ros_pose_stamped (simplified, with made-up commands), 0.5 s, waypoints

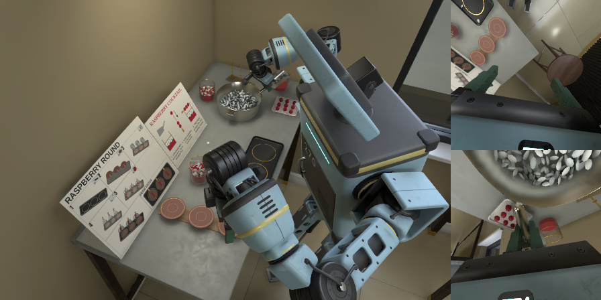R 41 -632 983, -42 -18 -89, 42 -91 -2, 15. L 440 180 1248, 0 0 -100, 1 100 0, 110. Base. Camera 542 608 1970, -16 -66 -74, -98 22 1
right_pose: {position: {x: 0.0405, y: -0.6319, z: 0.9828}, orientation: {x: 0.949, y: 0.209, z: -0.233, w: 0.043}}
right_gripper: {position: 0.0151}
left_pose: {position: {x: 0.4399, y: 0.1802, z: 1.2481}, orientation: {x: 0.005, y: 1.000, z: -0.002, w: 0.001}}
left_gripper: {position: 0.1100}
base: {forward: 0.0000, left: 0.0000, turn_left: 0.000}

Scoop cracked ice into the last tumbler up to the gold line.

right_pose: {position: {x: 0.0505, y: -0.6665, z: 0.9842}, orientation: {x: 0.948, y: 0.209, z: -0.234, w: 0.043}}
right_gripper: {position: 0.0000}
left_pose: {position: {x: 0.4399, y: 0.1800, z: 1.2480}, orientation: {x: -0.001, y: 1.000, z: 0.000, w: 0.000}}
base: {forward: 0.0000, left: -0.0001, turn_left: 0.000}
